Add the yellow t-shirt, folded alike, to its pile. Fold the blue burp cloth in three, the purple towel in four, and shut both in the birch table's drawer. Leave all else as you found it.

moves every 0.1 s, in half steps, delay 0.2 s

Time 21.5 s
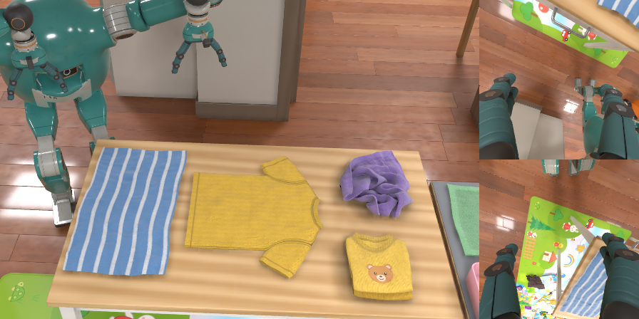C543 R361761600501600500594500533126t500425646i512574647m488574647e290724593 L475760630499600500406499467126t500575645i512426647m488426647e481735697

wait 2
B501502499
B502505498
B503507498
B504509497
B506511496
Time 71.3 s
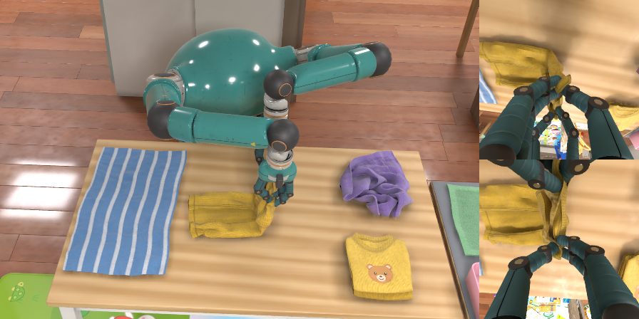C543 R525773509498599514600501507000t500491646i512504647m488506647e460731531 L524772532497598479600505506000t500507646i512496648m488496647e591721582

R473502498501500492500 L470502500499498491500
R472504500499500491500 L470504500499498491500e462506481
R472504500499500491500 L468506501501500492500e462514477
R473506498499502491500 L468506501501500492500e460508483
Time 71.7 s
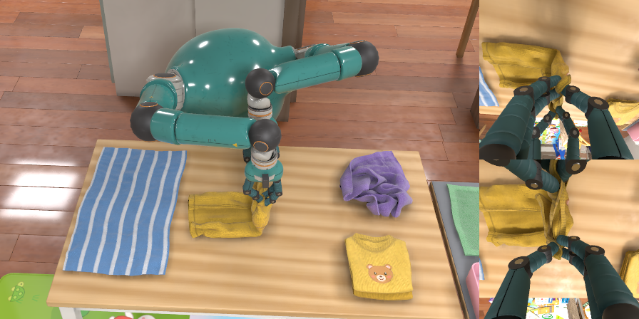C543 R519773509505599514600494506000t500491646i512504647m488506647e450732530 L517772532504598479600498507000t500507646i512496648m488496647e582719580

R473508498501502492500 L470508500499498491500
R472508500502500490500 L470510500499498491500
R472510500500500489500 L468514499500500489500
R472514500499500491500 L468518501500500489500
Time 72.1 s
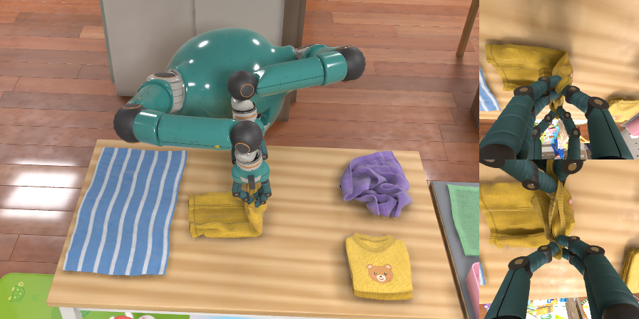C543 R513775509512598514599487505000t500491646i512504647m488506647e440734530 L511774532510597479599491508000t500507645i512496648m488496647e573720576

R470518500499500491500 L468520501499498491500
R473520498500502489500 L470522500499498491500
R473520498501502492500 L470524500499500491500
R472520500501500492500 L470522500499500491500
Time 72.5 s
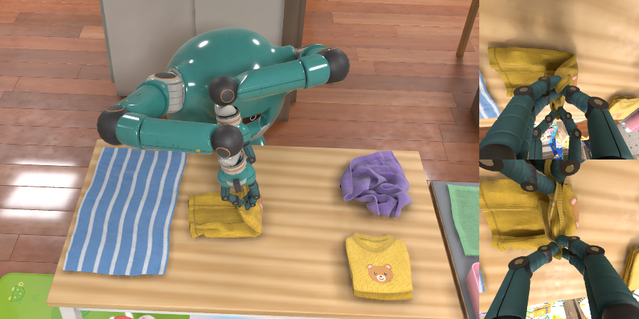C543 R507778509519597513598480505000t500492646i512504647m488506647e430737531 L504778532518596479598484509000t500507645i512496648m488496647e563721574

R474520501501500492500 L472520500500500494500
R475518499500500494500e465506513 L473520498500500494500
R477516498500500494500 L475522499498498493500
R478516500498500493500 L477520500498498493500
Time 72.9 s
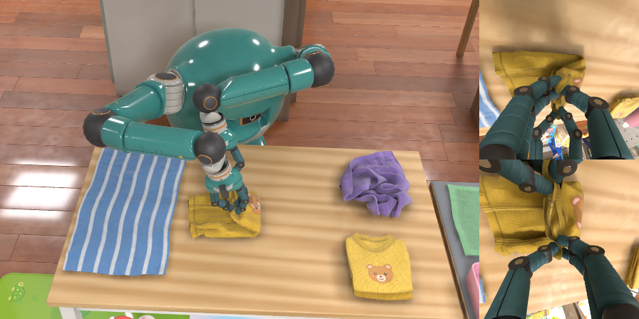C543 R501783509525596513596474505000t500492646i512504647m488506648e421740533 L498782532524595479597478509000t500507645i512496648m488496647e553723573

R477518500500500494500 L477520500500500494500
R477518498500500494500 L477520500500500496500
R479516499500500496500 L477520498500500496500
R481516499500502496500m500486493 L479520499500500496500
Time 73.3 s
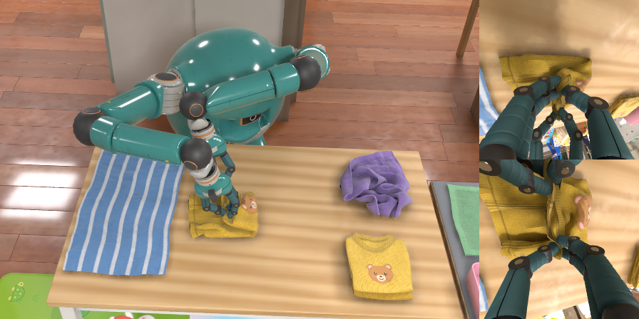C543 R496786509530594513595469505000t500492646i512504647m488506648e414742536 L492787532529593478596473510000t500507645i512496648m488496647e545726573

R479516499500502496500 L478520500500500496500
R481518499500500496500 L479520499500500496500
R485514499 L485516499
R492506499 L494508500
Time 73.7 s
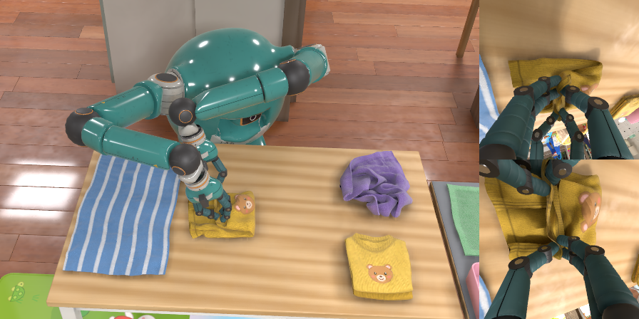C543 R492790508534593512594466504000t500492646i512504647m488506648e409744538 L488791531532592478595469510000t500507645i512496648m488496647e538729573

L497502501500500500500
hold
hold
hold
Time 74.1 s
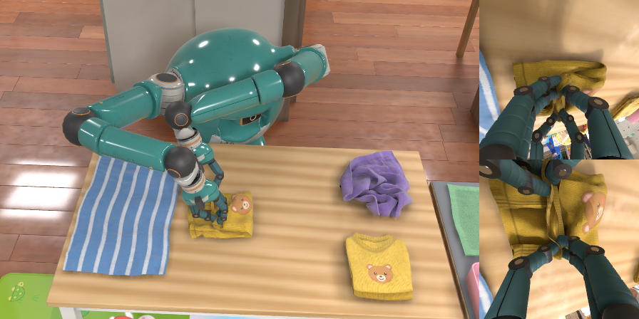C543 R490791508534593512594465504000t500492646i512504647m488506648e406745539 L486793531533592478594468510000t500507645i512496648m488496647e535731573

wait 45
R500500500500500506500t500515493i500488494m500488494 L500500500500500506500t500469479i500527484m500526484
R498500499501498513500t500502496i500500497m500500497 L498500499501500513500t500486490i500510492m500509492
R498500499502498518500t500485499i500518499m500517499 L498500499502502518500t500512499i500486499m500486499
R498500499500500517500t500477500i500524499m500524499 L496500499502502518500t500525500i500477499m500476499
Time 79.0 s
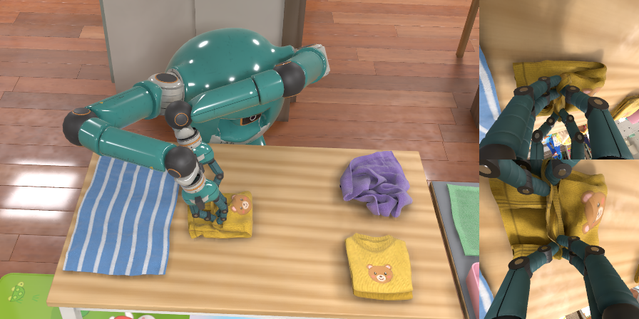C543 R490791508533594512594467504000t500492646i512504647m488506648e407745539 L486793531531592478595470510000t500507645i512496648m488496647e536731573

R496498499499500519500t500475501i500527500m500525500 L496500500499502519500t500528502i500472500m500472501
R494500500501498520500t500485500i500516500m500516500 L496500500501502520500t500520501i500480500m500480501
R496500500500498522500t500495500m500506500 L498500499502502522500t500507500i500491500m500491500
R496500499501498526500e539482487 L496502499501504526500m500498500
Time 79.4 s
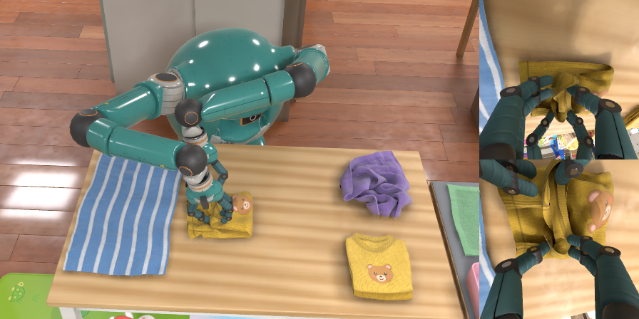C543 R489791508519597513598480505035t500473645i512524646m488525646e413743536 L485793531518596478598484508031t500526645i512478647m488477646e543730571

R496500499500498528500 L496502499501504526500t500499500
R494500500500498528500 L496500499501502526500
R489502500500498522500 L492500499500502522500
R490502498501498515500 L490502498501502515500
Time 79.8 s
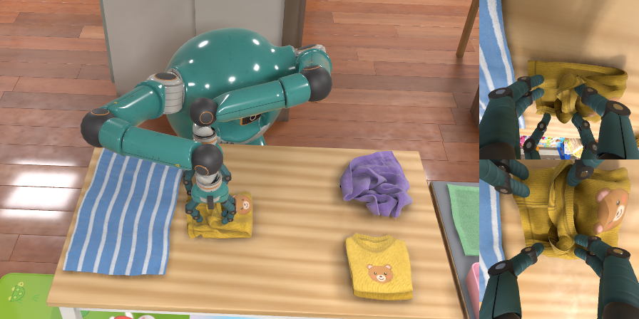C543 R488791508501599514600498506047t500467645i512531646m488532646e420740533 L484793531500598479600502506047t500533645i512469646m488468647e554732569

R485500499501500509500 L485502499501502509500
R479500499500500504500 L481500499500500504500
R473500498 L475500499
R468502499 L470500500499500502500
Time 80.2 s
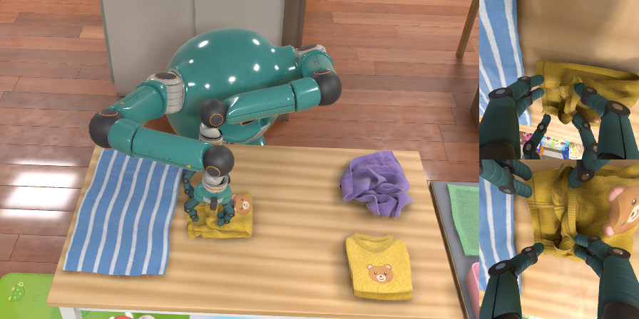C543 R485792508488598515599511507046t500468645i512531646m488531646e424740532 L481793531487597480599514505047t500532645i512469647m488469647e559734568

R465500497 L468500499
R463500497499500502500 L467502498
R465500497 L467502498
R467500498 L469500497
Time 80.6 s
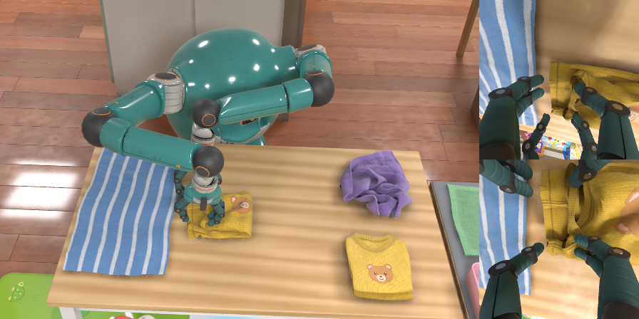C543 R478792508488598515599511507046t500468645i512531646m488531646e419740534 L475793531486597480599515505047t500532645i512469647m488469647e553734568

R469500497 L473500498
R474500496 L477500500
R482500497 L484500498
R489500500 L488500498
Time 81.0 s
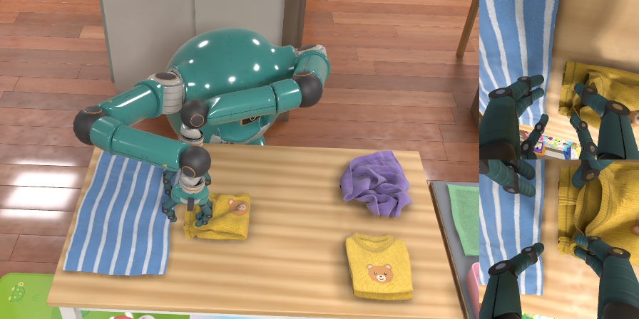C543 R471792507487598514599512507046t500468645i512531646m488531646e414741536 L468794530486597480599515505047t500532645i512469647m488469647e546736568

R494496500 L494496500
R498490499501500498500 L499490502501500498500
R502484501500500496500 L502484501500500496500
R502482501500500494500 L502480501500500494500
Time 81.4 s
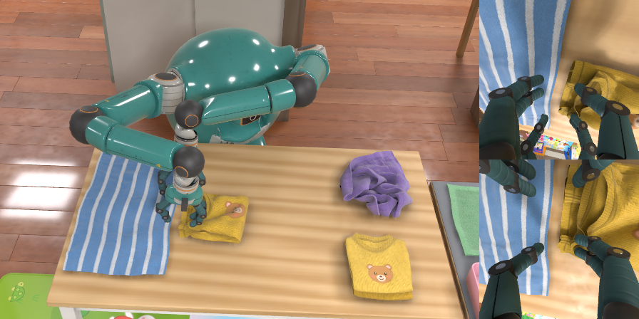C543 R468791507487598514599512507046t500468645i512531646m488531646e412741537 L465793530486597480599515505047t500532645i512469647m488469647e543736569

R504482500501500492500e495490507 L502478501500500494500
R504484500501502492500 L504480500498498493500
R506486500498502493500 L508484501499498491500
R510488502498500493500 L510490502501500492500
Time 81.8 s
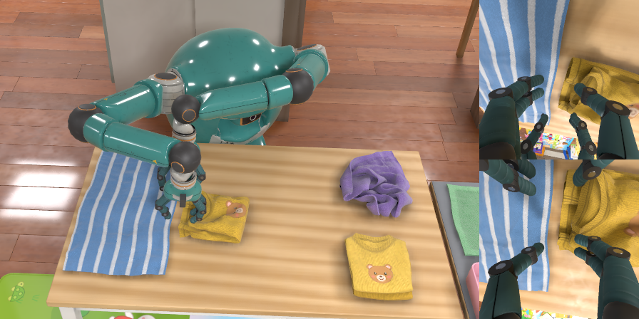C543 R468788507492599515599507507046t500468645i512531646m488531646e411740538 L466789530490597480599511505047t500532645i512469647m488469647e541734570

R515490501500500494500 L515492501500500494500
R519492501501500492500 L519492501498498493500
R523494500499500491500 L523492500499498491500
R525494501499500491500 L527494502501500492500
